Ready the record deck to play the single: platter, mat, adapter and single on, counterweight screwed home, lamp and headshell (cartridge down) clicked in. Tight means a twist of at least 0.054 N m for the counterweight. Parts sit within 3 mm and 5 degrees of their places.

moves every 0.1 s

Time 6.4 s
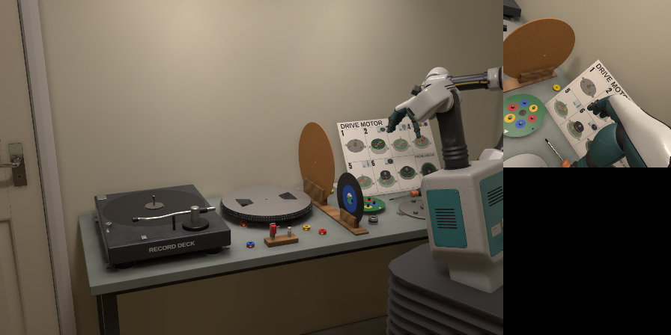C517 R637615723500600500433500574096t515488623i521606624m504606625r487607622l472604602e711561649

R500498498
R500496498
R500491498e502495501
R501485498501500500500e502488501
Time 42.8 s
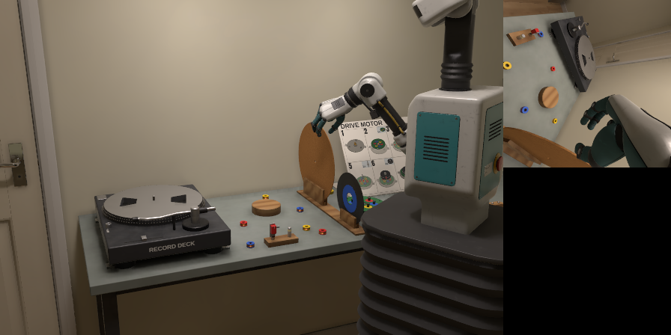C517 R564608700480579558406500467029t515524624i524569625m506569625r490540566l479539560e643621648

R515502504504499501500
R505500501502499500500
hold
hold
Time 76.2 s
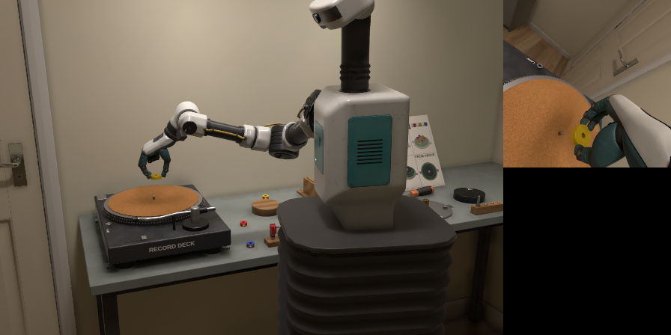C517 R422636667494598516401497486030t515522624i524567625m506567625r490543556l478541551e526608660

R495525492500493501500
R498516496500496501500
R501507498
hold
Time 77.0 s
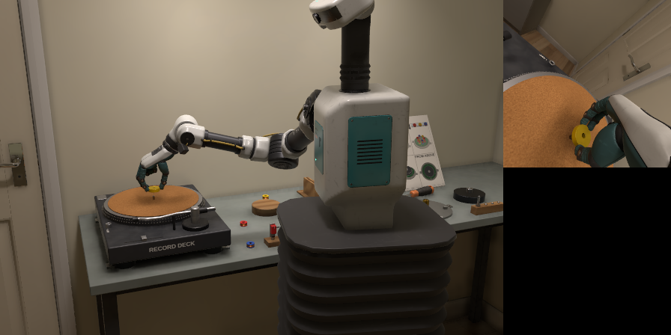C517 R420644666492598516402496479030t514522624i524567625m506567625r490543556l478541551e526613657

hold
R500499499501500500500
R501501499
R501503498501500500500
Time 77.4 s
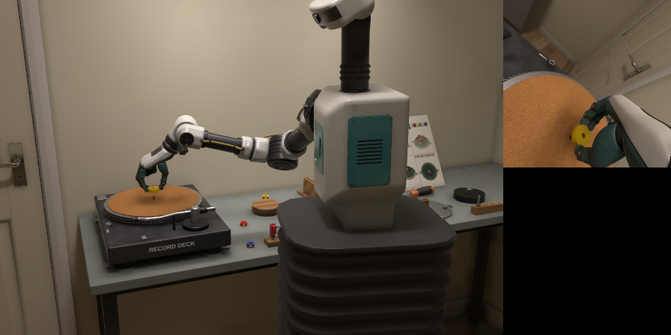C517 R420644666492598517402496479030t514522624i524567625m506567625r490543556l478541551e525614656

R501505498501500499500
R500506499501500499500
R500507499
R501507499501500500500
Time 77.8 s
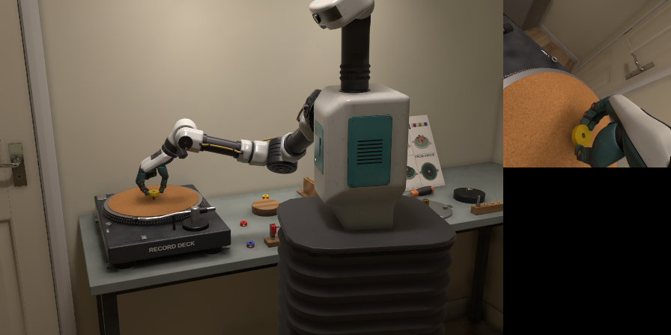C517 R420648665493598518402497479030t514522624i524567625m506567625r490543556l478541551e525616654

R501506499
R501505499
R501505499t502518496i499492498m500489496
R501502499
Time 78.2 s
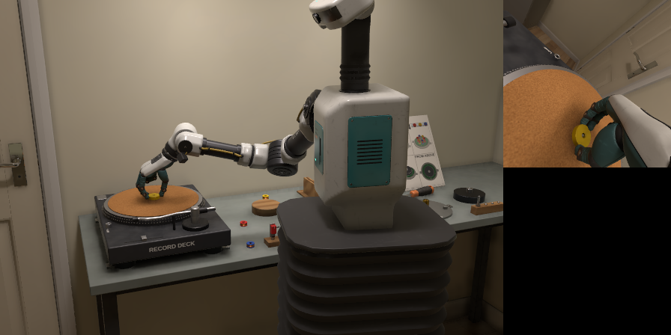C517 R420651665493598518402497479030t514522624i524567625m506567625r490543556l478541551e525618653

R501500499
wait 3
Rt501509498i499496499m500495498
Rt500501500i500499500m500499500
Rt500498500i500502500m500502500
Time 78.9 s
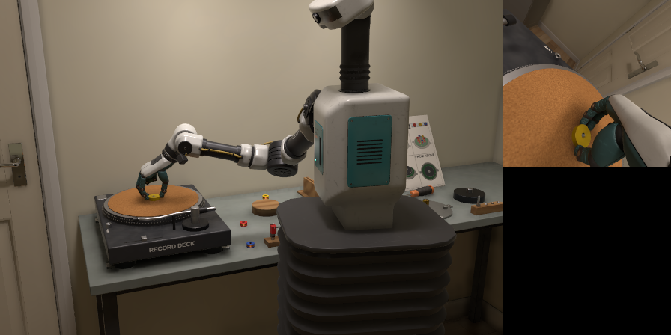C517 R420651665493598518402497479032t514521624i524568626m506568626r490543556l478541551e525618653

Rt500496500i500504500m500504500
Rt500492500i500510500m500511500r500499502l500499501
Rt501493500r500497503l501497503
Rt501497500i500506500m500506500r500498506l501498505
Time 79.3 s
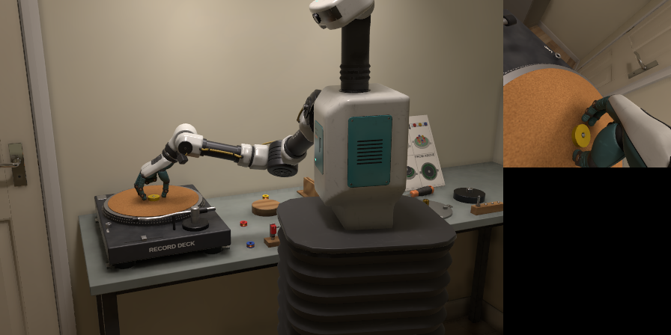C517 R420651665493598518402497479049t514514625i524577626m506578626r490540558l478539553e525618653

Rt501501500r500499504
R501497499r500500503
R501494499r500500502l500501503
R501489499r500500502
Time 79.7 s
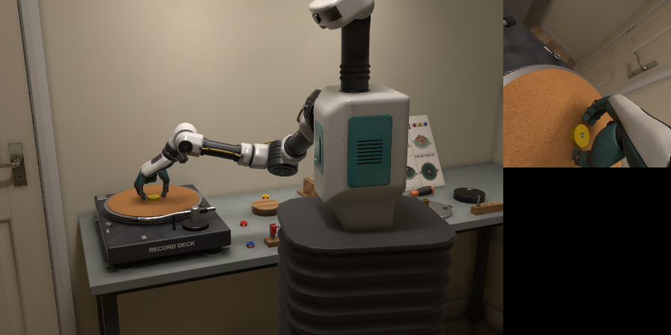C517 R420650665493598518402497479048t515516625i524578626m506578626r490540563l479539557e525618653

R500483499r500500502l500500503
R500477499r500500502
R501470499r500500502
R501472499r500500502
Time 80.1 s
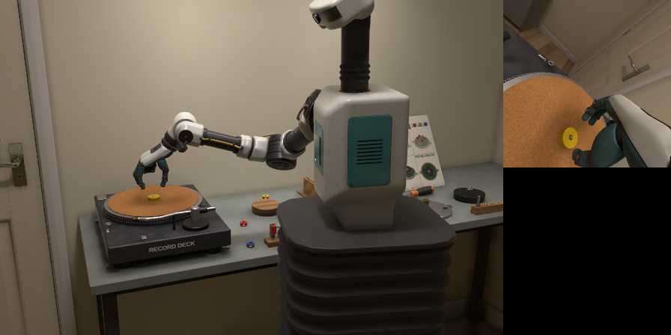C517 R420640665493598518402497479048t515516625i524578626m506578626r490540565l478539559e524614656

R501478499
R501486499
hold
hold
